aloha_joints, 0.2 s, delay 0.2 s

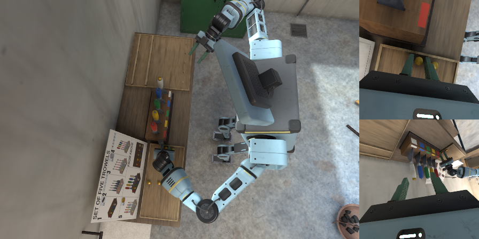R joints 98 88 -47 140 104 -57 7, 393 -242 308, 51 57 -65, -75 66 0, 56. L joints 99 54 -90 98 -76 58 -54, 503 209 25, 0 -51 -86, -100 -1 1, 28. Torso joints 422. Base. Camera 425 428 1282, 1 -31 -95, -99 -11 2
[1.722, 0.944, -1.573, 1.703, -1.333, 1.017, -0.948, 0.25, 1.714, 1.534, -0.828, 2.450, 1.816, -0.997, 0.127, 0.51, 0.422, 0.000, 0.000, 0.000]

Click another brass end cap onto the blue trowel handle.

[1.725, 0.945, -1.576, 1.709, -1.345, 1.015, -0.939, 0.00, 1.714, 1.535, -0.828, 2.450, 1.816, -0.997, 0.127, 0.51, 0.422, 0.000, 0.000, 0.000]
